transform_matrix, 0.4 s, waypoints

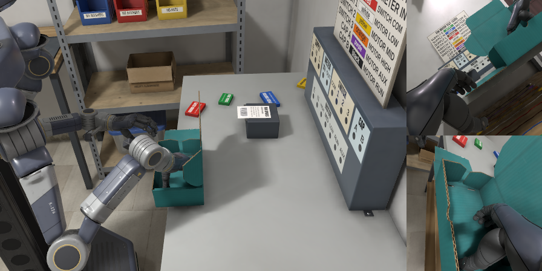R 445 -180 819, 0 0 -100, 78 63 0, 82, tips 15 -1 125, 21 95 125, 4 95 125, -12 96 122, -28 96 106. L 390 100 790, 67 -37 -65, -57 31 -76, 62, tips 15 -8 124, 21 -85 125, 4 -85 125, -12 -86 121, -27 -88 109. Base. Camera 340 -991 1614, 18 77 -61, 96 -26 -4
right matrix: -0.625 0.780 -0.001 0.445 0.780 0.625 0.002 -0.180 0.002 0.000 -1.000 0.819; gripper: 0.082; thumb: 0.015 -0.001 0.125; index: 0.021 0.095 0.125; middle: 0.004 0.095 0.125; ring: -0.012 0.096 0.122; little: -0.028 0.096 0.106
left matrix: -0.485 -0.567 0.666 0.390 -0.875 0.313 -0.370 0.100 0.002 -0.762 -0.648 0.790; gripper: 0.062; thumb: 0.015 -0.008 0.124; index: 0.021 -0.085 0.125; middle: 0.004 -0.085 0.125; ring: -0.012 -0.086 0.121; little: -0.027 -0.088 0.109
base: 0.000 0.000 0.000

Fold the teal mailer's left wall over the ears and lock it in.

right matrix: -0.625 0.780 -0.001 0.444 0.780 0.625 0.002 -0.180 0.002 0.000 -1.000 0.806; thumb: 0.015 0.000 0.124; index: 0.021 0.095 0.126; little: -0.027 0.097 0.106
left matrix: -0.485 -0.567 0.666 0.390 -0.875 0.313 -0.371 0.101 0.002 -0.762 -0.648 0.790
